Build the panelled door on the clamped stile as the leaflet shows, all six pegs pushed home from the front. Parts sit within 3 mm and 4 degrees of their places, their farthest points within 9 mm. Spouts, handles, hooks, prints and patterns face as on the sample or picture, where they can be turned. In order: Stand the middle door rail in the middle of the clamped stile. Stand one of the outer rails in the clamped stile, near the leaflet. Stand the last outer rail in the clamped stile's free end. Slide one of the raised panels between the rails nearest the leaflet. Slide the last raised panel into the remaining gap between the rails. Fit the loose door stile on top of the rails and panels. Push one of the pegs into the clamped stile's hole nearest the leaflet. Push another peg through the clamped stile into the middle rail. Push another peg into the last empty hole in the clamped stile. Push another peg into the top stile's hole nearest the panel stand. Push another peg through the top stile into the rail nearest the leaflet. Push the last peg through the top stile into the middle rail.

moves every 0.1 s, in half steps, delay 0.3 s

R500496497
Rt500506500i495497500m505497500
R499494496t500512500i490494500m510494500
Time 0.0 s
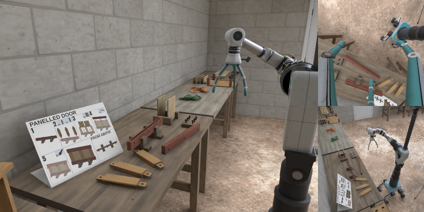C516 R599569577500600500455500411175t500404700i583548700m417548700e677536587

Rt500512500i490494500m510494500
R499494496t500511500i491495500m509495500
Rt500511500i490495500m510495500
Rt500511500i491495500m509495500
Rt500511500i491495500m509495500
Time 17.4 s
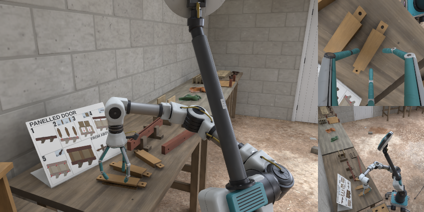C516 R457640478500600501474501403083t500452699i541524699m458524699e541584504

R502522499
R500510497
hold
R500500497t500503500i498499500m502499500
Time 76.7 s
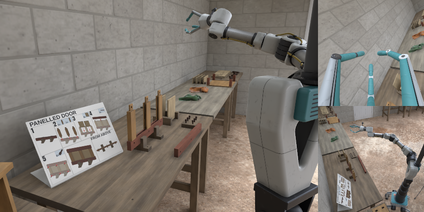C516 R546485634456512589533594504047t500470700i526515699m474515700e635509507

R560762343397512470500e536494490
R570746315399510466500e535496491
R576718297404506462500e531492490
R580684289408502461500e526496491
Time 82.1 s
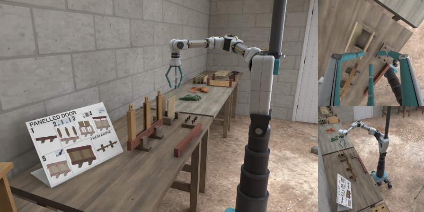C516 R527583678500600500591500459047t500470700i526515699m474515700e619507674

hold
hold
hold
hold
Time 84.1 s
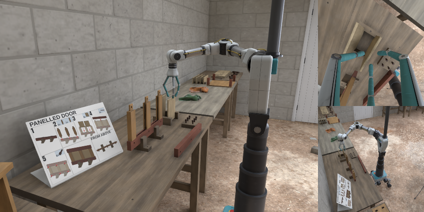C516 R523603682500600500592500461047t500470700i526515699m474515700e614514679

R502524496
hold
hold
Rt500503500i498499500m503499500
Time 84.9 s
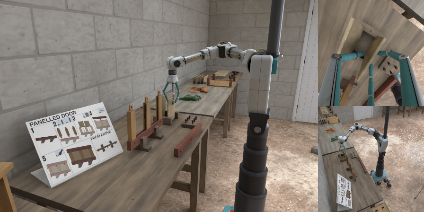C516 R523613682500600500592500461044t500472700i525514699m476514700e613518680

Rt500501500i496498500m501499500
Rt500499499i495497499
Rt500505499i498498499m503497499
Rt500515496i488492495m514491495
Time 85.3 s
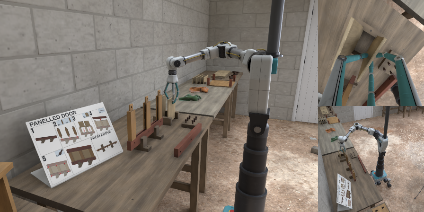C516 R523613682500600500592500461020t500484701i514509700m487509700e613518680

Rt500523492i478486489m525485489
Rt500527489i472481485m528480485
Rt500527489i480481489m519481489
Rt500526490i482480490m517480490
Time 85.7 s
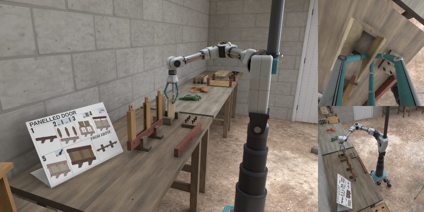C516 R523613682500600500592500461014t500484700i509509698m492509699e613518680

Ri483480490
Rm517479490
Ri484479490
Rm516478489
hold
Rt500527489i485479490m515479490
R503496497
Rt500528489i486479491m514479490
hold
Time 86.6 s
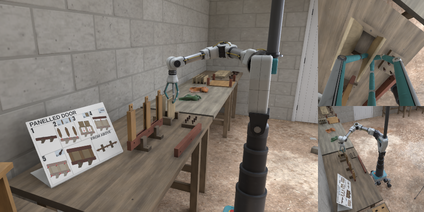C516 R523613682500600500592500461009t500484700i505507697m496506698e613519680

Ri487479491m513479491
R502496499
hold
Ri488478491m512478491
R502488496
R502476496t500529488i489478491m511478491
R502454496
R502432496i490478492m509478492
R500406497e507466496
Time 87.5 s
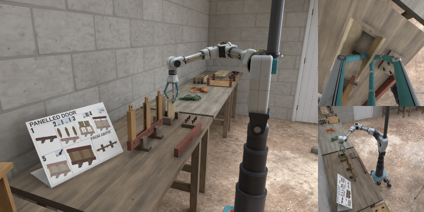C516 R523612682500600500592500461009t500483700i505506697m495506698e614518680

R500388494e505456493
R499376490
R496370483i491479493m508478493
R491368471
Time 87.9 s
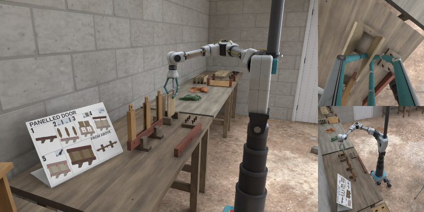C516 R523602682500600500592500461008t500483700i505505697m495505698e615515680

R485368458e485446479
R480368446
R479370439
R479370436
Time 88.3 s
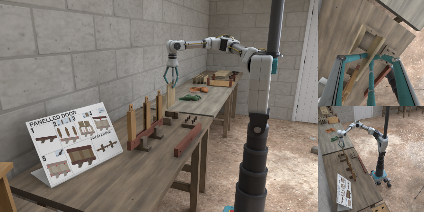C516 R522582679500600500592500461008t500482700i505505697m495505698e615508678

R479372436e468448466
R475376432e465444459
R472382424e461442455
R467396410e455448451
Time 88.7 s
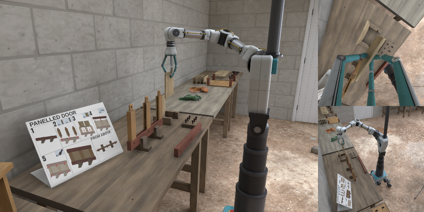C516 R518561670500600500592500461008t500482700i505505698m495505698e611499674

R461416396e447456448
R455440383e445464445
R450464374t500531487i492479492m508479492e442474445
R449482370e439480444
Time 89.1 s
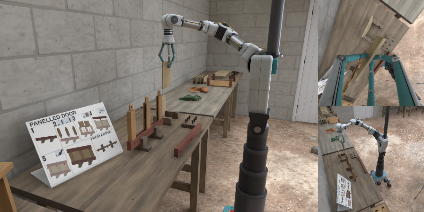C516 R513543658500600500592500461008t500482700i505505698m495505698e605489667

R449494367e438486443
R449500367e438490440
R449500367e435490434
R449500367e436492429
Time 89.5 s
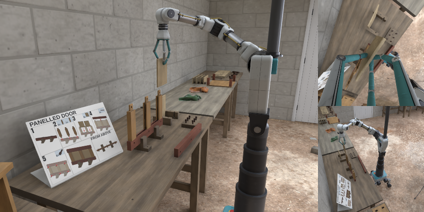C516 R504538636500600500592500461008t500482700i505505697m495505698e592483655

R449502367e435496424
R449502367e435498419
R448502366e436502413
R448500366e438506406
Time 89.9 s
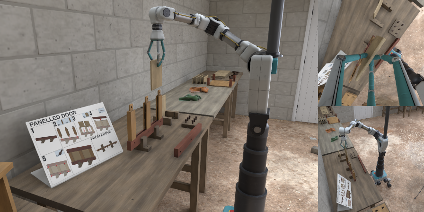C516 R496538618500600500592500461008t500482700i505505697m495505698e584481646

R449500367e439508399
R450502369e443512394
R450502371e445516387
R455502380e451520391
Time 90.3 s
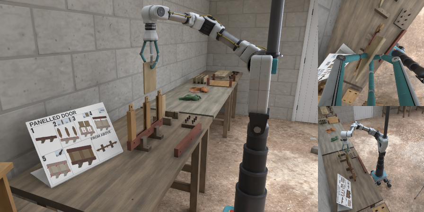C516 R487539597500600500592500461008t500482700i505505697m495505698e573480632

R461500396e459522398
R471500417e469520415
R480498440e479516433
R487498461
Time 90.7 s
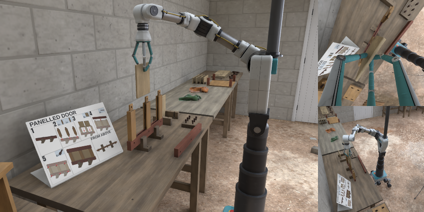C516 R478540577500600500592499461008t500482700i505505697m495505698e563482614

R495498478t501532487m507479493
hold
hold
hold
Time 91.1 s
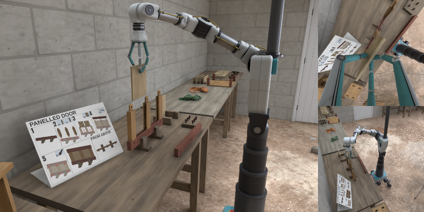C516 R475540567500600500592500461008t500482700i505505697m495505698e559485602

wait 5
R504498499
hold
hold
hold
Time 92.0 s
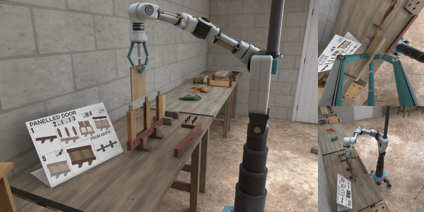C516 R474540567500600500592500461008t500482700i505505697m495505698e559485601

hold
R503502495498498501500
R505508493497496503500
R506516495
R505520496
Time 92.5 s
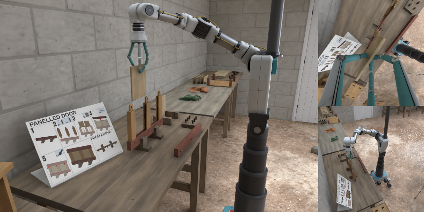C516 R474540567500600500592500461008t500482700i505505697m495505698e559485601

R503524497
R502528496
R502532496
R502534496
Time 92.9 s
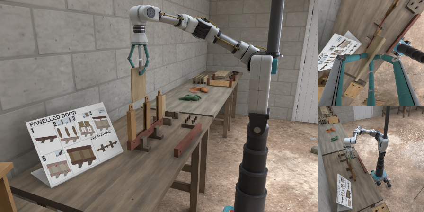C516 R475543567499600498593500462008t500482700i505505697m495505698e559485604

R503532497
R502528499e497510505
R503524497
R503518497
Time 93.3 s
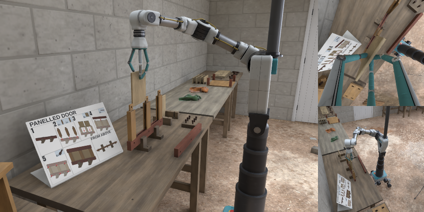C516 R475549566499600498593500463008t500482700i505505697m495505698e559487606

R503512497
hold
hold
R502498496
